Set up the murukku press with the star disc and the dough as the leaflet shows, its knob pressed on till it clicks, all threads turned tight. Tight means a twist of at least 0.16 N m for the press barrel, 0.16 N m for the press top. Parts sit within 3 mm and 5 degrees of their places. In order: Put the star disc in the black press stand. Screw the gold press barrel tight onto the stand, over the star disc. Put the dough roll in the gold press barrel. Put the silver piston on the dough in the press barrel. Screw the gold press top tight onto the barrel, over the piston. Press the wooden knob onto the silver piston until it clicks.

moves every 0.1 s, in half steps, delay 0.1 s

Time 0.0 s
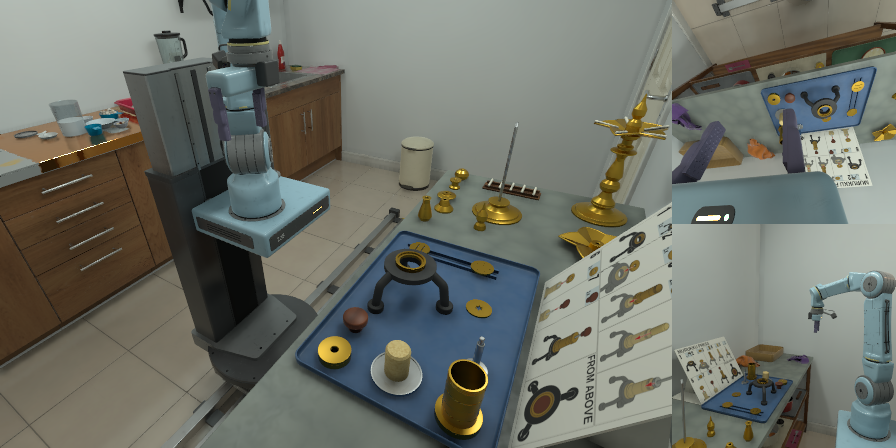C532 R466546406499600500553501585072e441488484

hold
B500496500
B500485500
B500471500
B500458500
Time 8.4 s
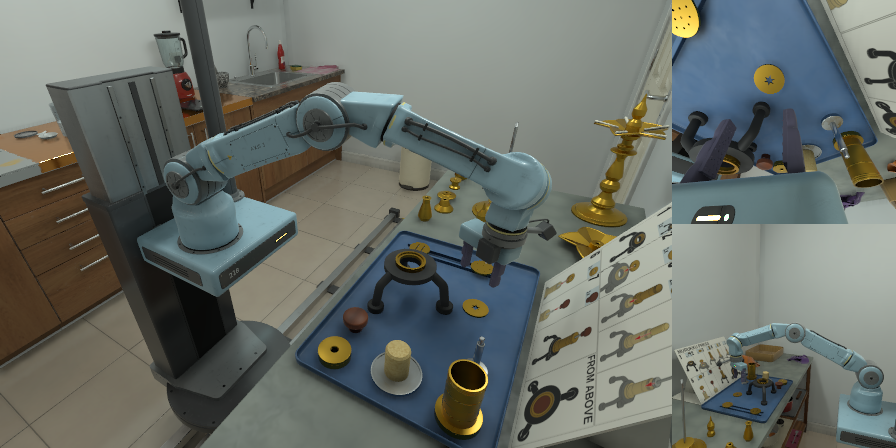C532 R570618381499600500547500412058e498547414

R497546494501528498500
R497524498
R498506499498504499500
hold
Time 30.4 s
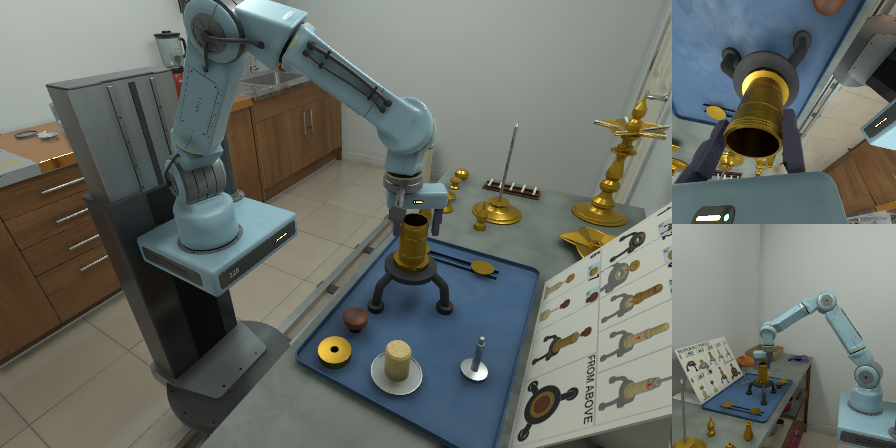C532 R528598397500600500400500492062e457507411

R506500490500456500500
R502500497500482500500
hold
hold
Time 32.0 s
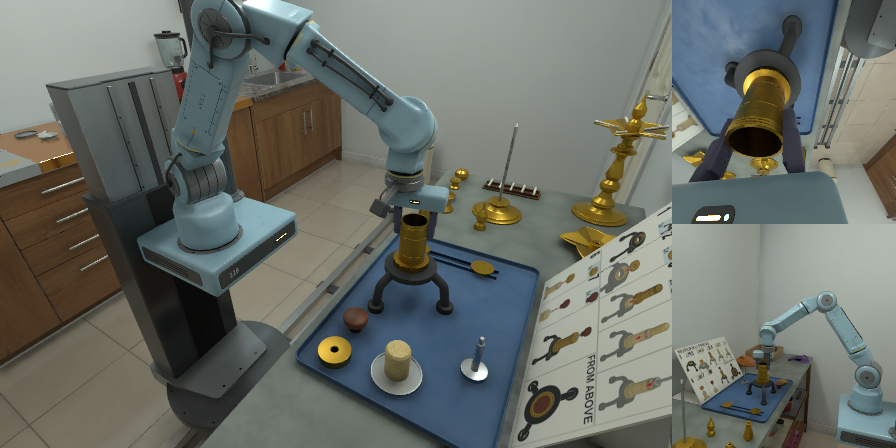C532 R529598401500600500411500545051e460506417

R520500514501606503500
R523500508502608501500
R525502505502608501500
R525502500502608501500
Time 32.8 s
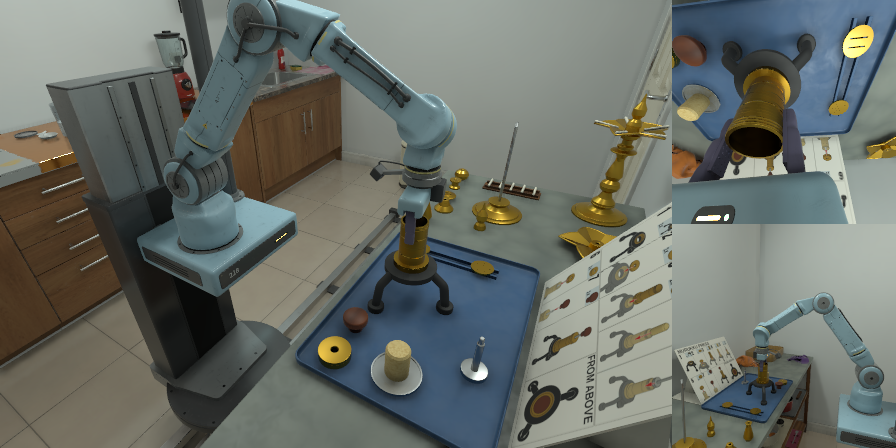C532 R539598403500600499559501581051e472509430

R515502478503612499500
R509502475503612499500
R503502474503612499500
R499502474503610499500e514508508
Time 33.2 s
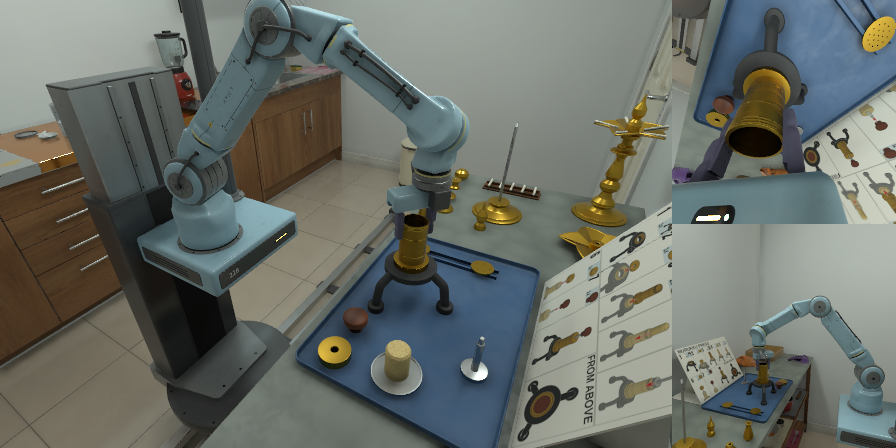C532 R541598399500600499598500519051e476511433

R494502474503612499500e511506509
R491502476503610499500e511506513
R486502480500612500500e510504519
R482502483500612500500e509504524
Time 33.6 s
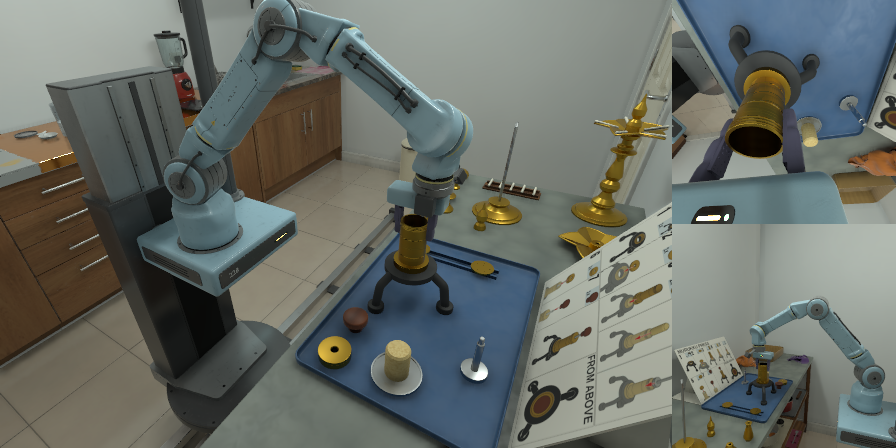C532 R540598394500600500580500440051e479512436

R479502488502610501500
R477502492502610501500
R476502498502612501500
R477502503502612501500
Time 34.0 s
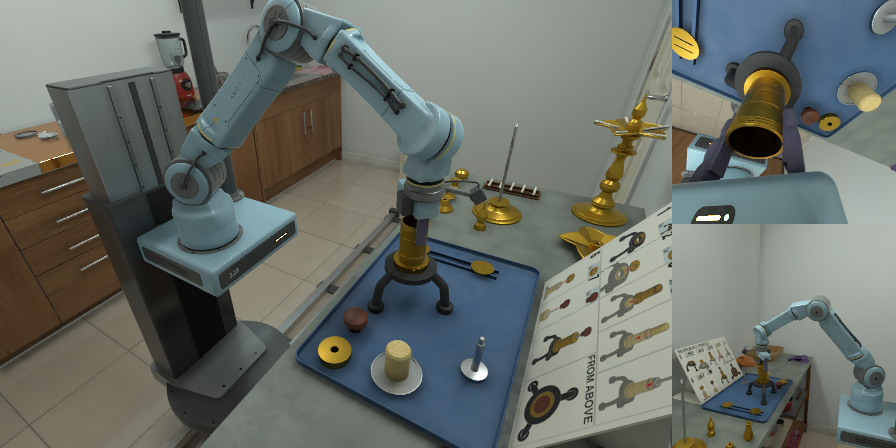C532 R536598392501600499509499400051e481513442

R480502507503602502500
R485502510503588502500
R491502508503570502500
R493502508504552500500
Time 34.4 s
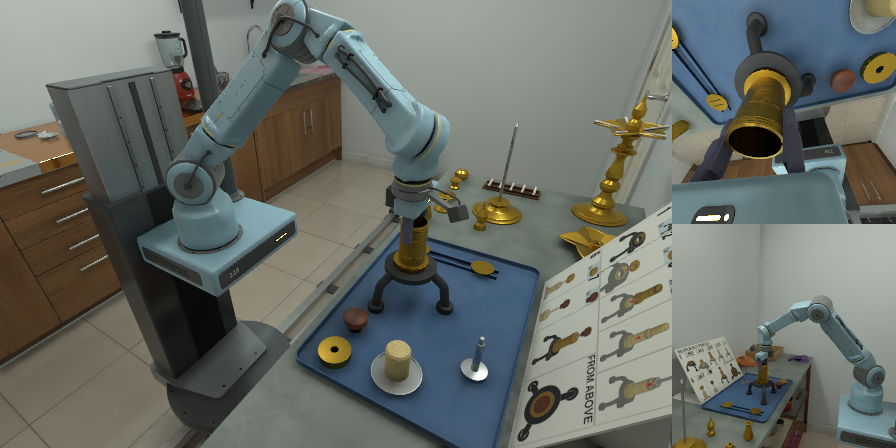C532 R531598393500600499438499422051e483514451

R497502505503536499500
R500502504503526499500
R501502503503518499500e510508510
R502502501503510499500
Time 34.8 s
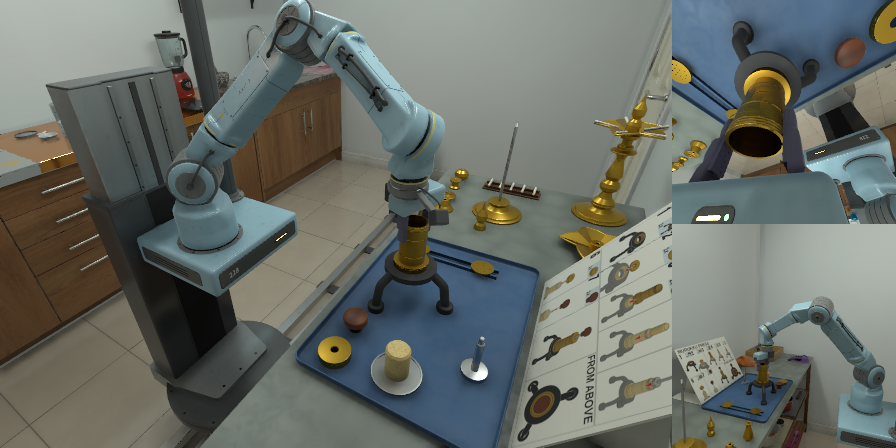C532 R530598394500600498417499445051e485516456

R502502501503506499500
R503502499503506499500
Re506508501
R503502499503504499500
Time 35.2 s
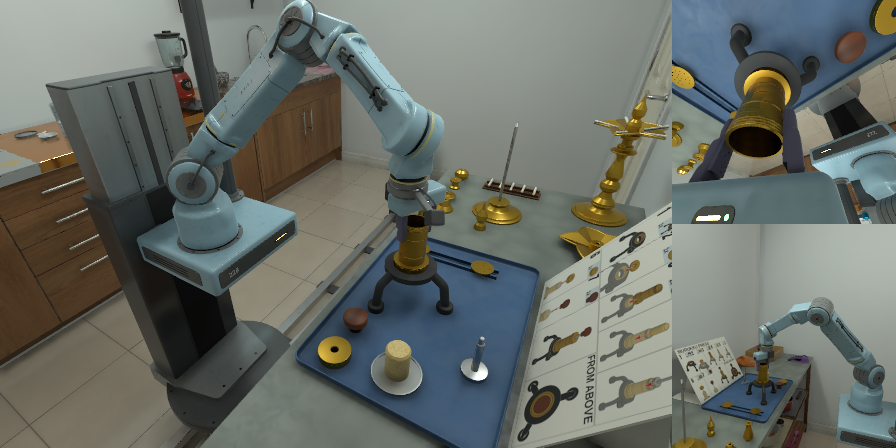C532 R529598395500600498414499448051e485516457

R502502501503504499500
hold
hold
R500500500500500500500
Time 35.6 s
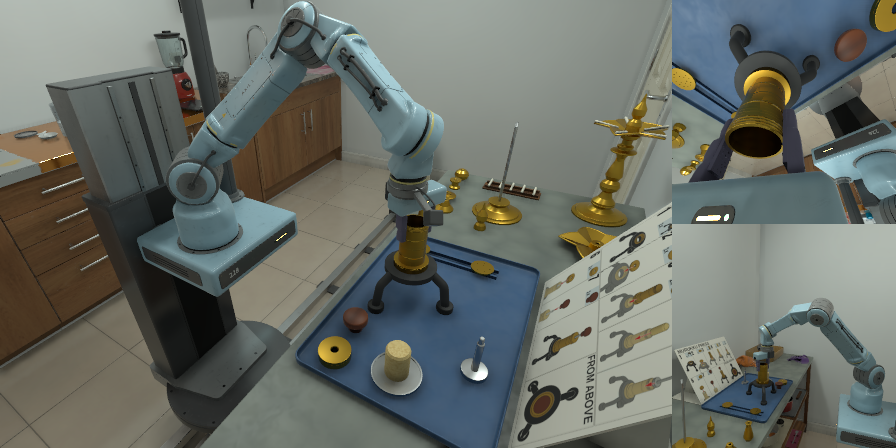C532 R529598395500600498414499449051e486517457

hold
hold
hold
R500500500500500500511
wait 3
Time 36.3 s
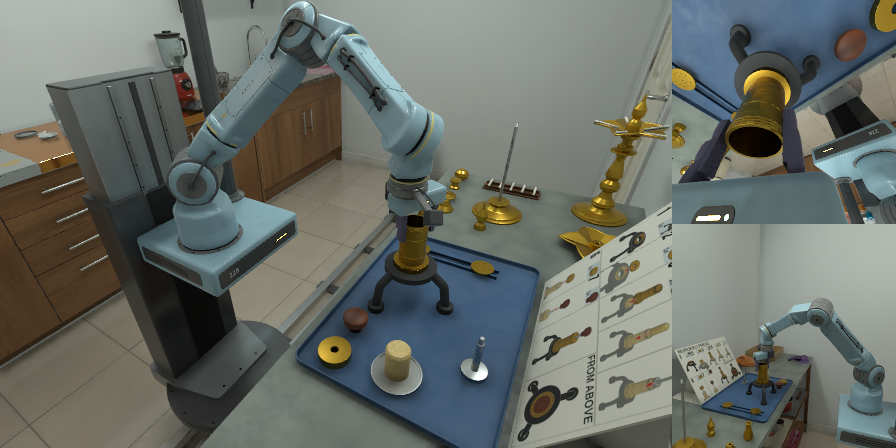C532 R529598395500600498414499450062e486517457

hold
R498502496503500499500
R498498496503496499500
R498484495503488499500
R504466493500472500500
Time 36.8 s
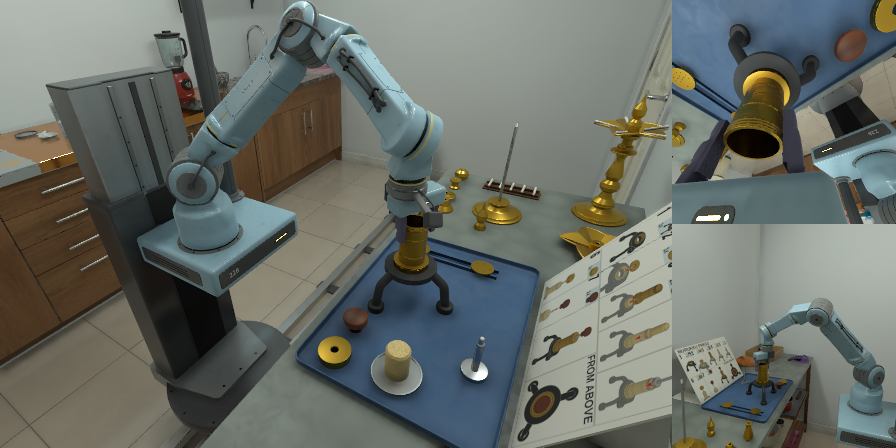C532 R529598394500600500414500449062e485516456

R508448486500448500500
R509442473500430500500
R502450444498420499500
R500470419498412499500
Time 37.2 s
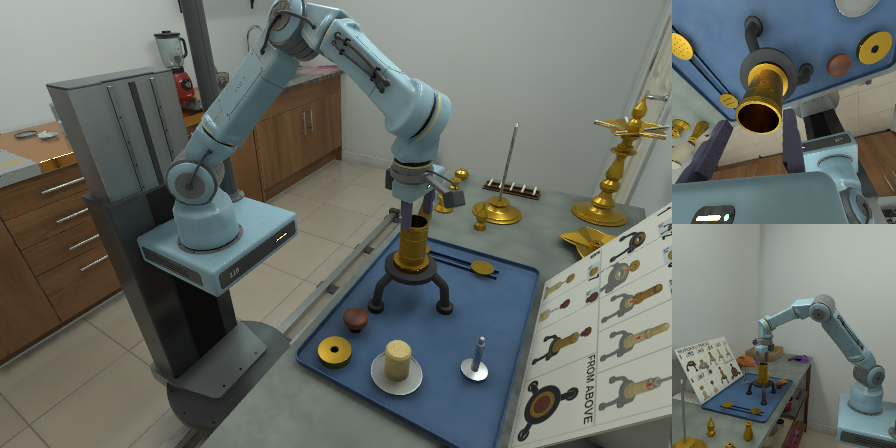C532 R530588391500600500437500422062e481512451

R499494412500410500500
R500512415500410500500
R501528422498410499500
R501540429498410499500
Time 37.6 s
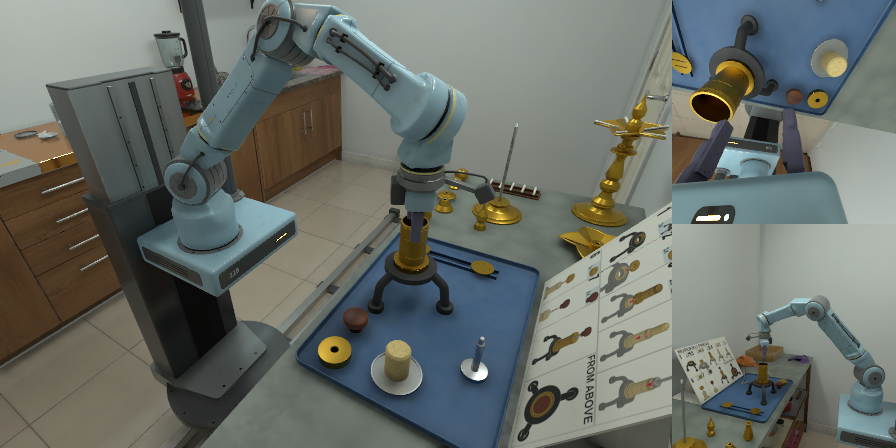C532 R530586373500600500500500400062e479514434

R502550439500410500500
R501554445500412500500
R499558449498410499500
R496558454498410499500
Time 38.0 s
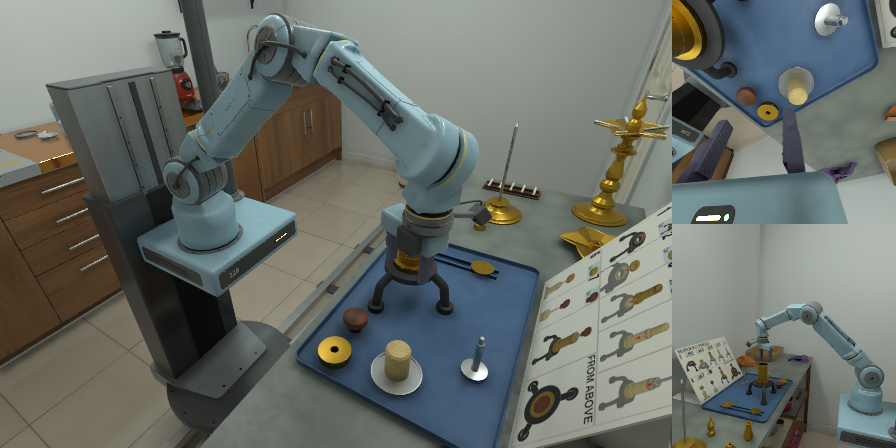C532 R530596359500600500562500422062e480520419

R494556458498412499500
R492554466500420500500
R493552475500434500500
R496544486498452499500
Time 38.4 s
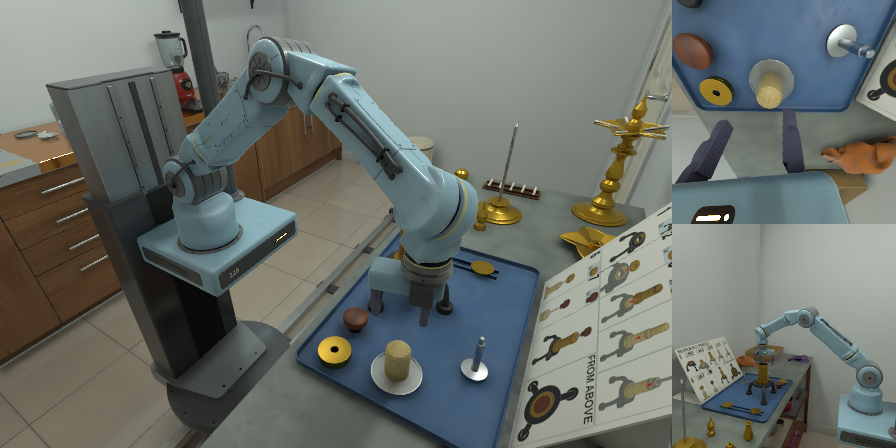C532 R529610349500600500598500482062e479528405

R498532495498474499500
R498520499500490500500
R498510499
R499502502500500500500
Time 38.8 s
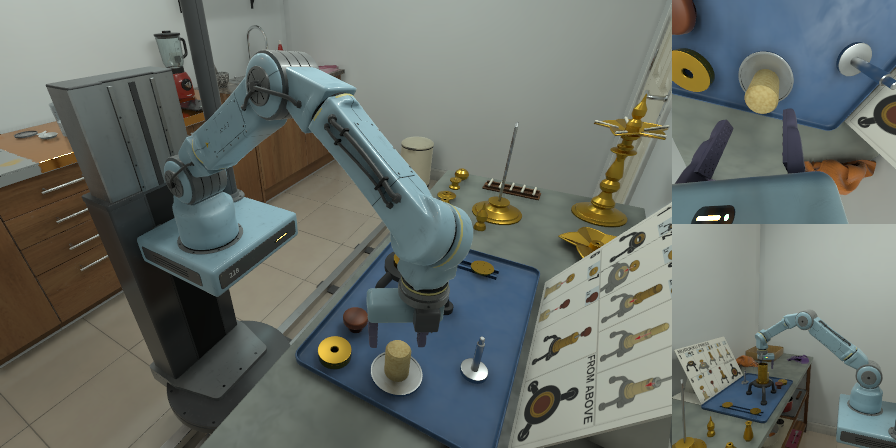C532 R529616348500600500600500500062e479530403

hold
hold
R499516506500500500488
R498532512
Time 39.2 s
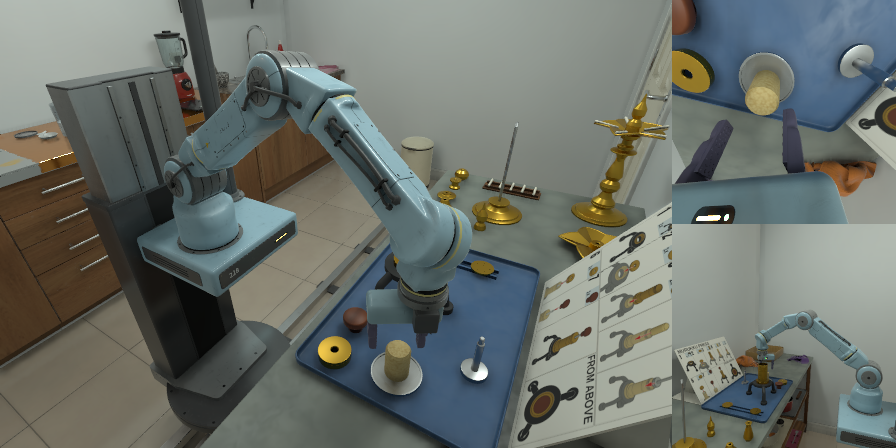C532 R529616348500600500600500500062e479529403

R500538509
R499532502
R500520500
hold
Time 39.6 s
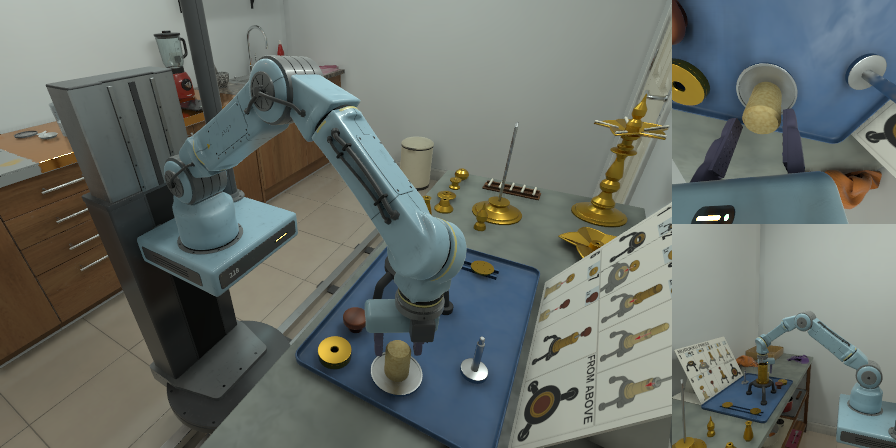C532 R528623350500600500600500500050e481532403

hold
hold
R494500499500500500486
R489500499
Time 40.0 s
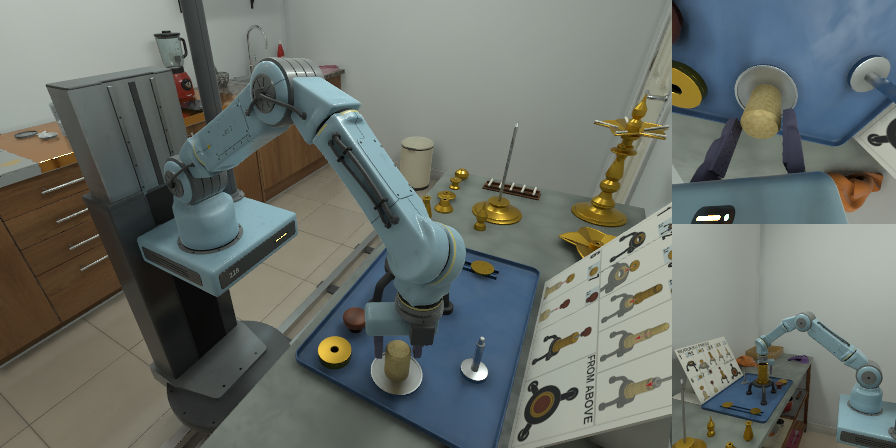C532 R528624350500600500600500500050e481532402

R491500500
hold
R500500500500500500493
R500500500
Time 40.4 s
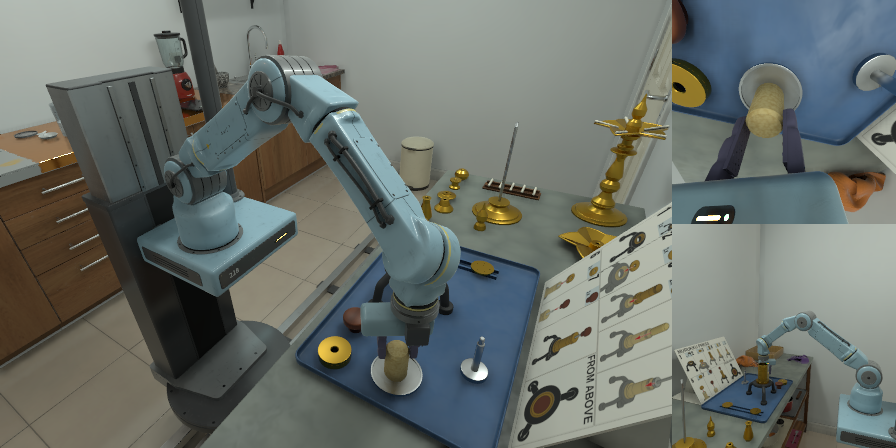C532 R527624350500600500600500500038e480531402

hold
hold
hold
R501484503
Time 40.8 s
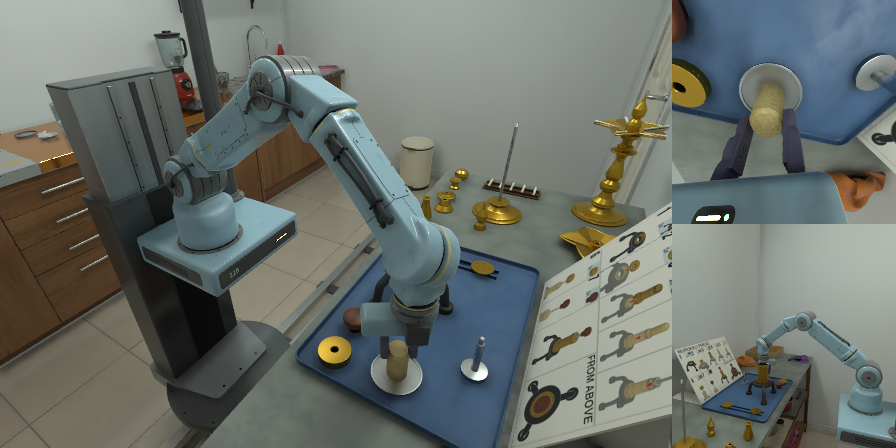C532 R527624350500600500600500500034e480531402

R502464508500498500500
R506438522500492500500
R508422539500484500500
R512410553500476500500
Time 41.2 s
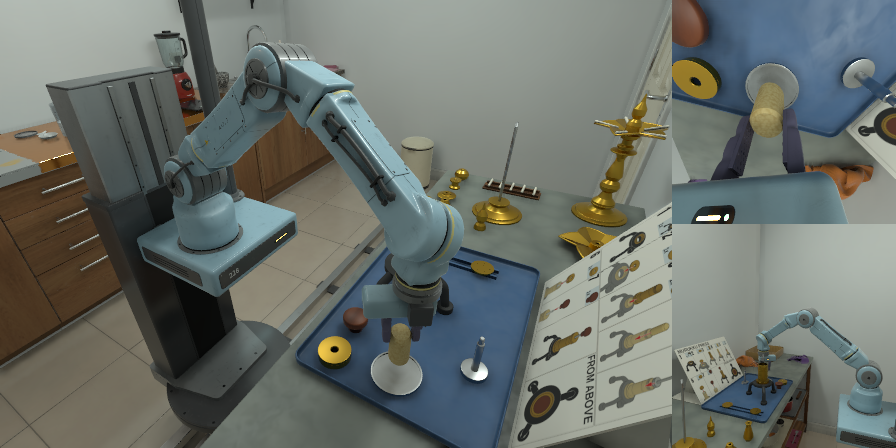C532 R528615353500600500600500504034e478527405

R514406561500472500500
R515406563500470500500
R514404565500468500500
R514408568502468501500
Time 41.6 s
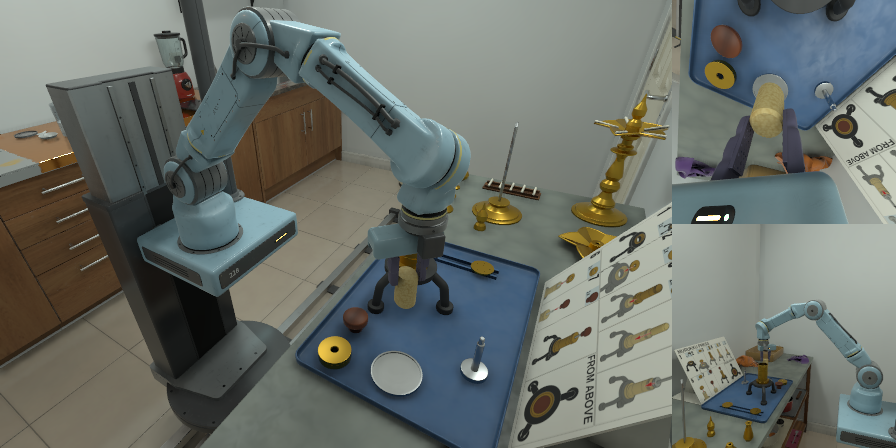C532 R531591368500600499596500528034e471513417

R517414572502468501500
R520430583500468500500
R520446594500468500500
R519470591500470500500
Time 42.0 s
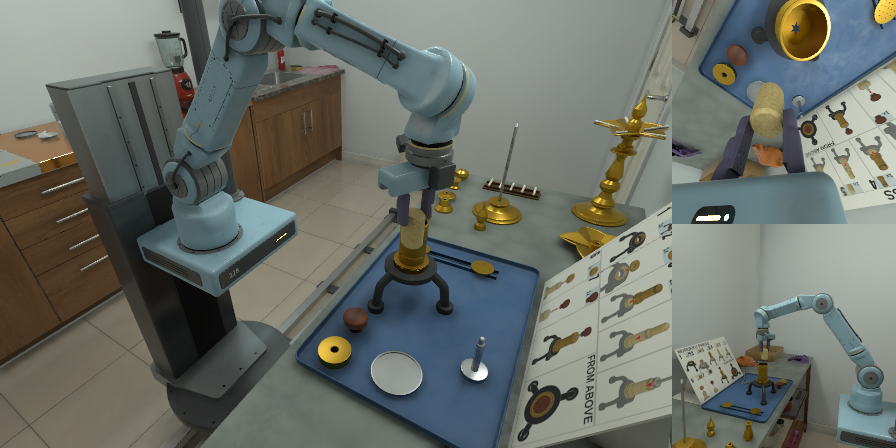C532 R534577383500600500588500548034e467507424

R519488580500474500500
R514498561500484500500
R510502540500492500500
R504502518
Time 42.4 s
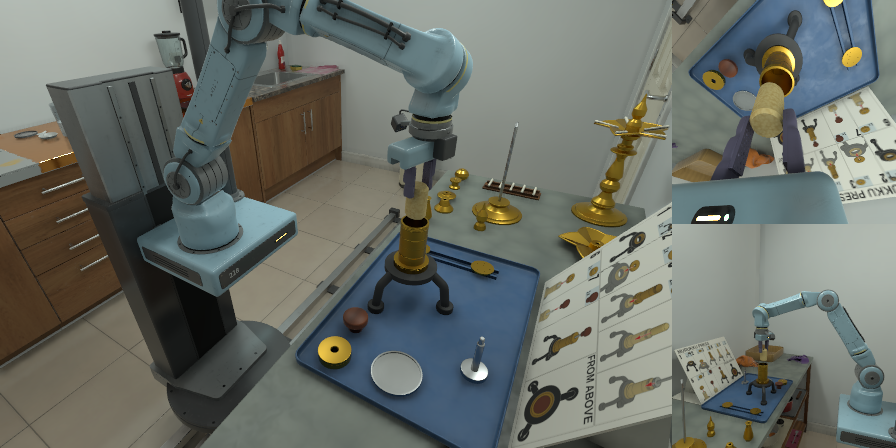C532 R538574399500600500579500561034e465504432

R502500505
hold
hold
R501516498
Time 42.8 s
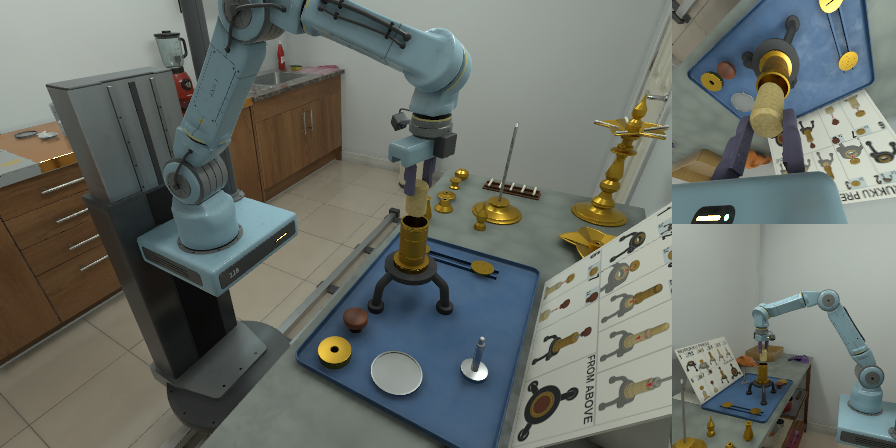C532 R538574400500600500579500562034e465504433

R501532498
R501542498
R501542498
R500542500
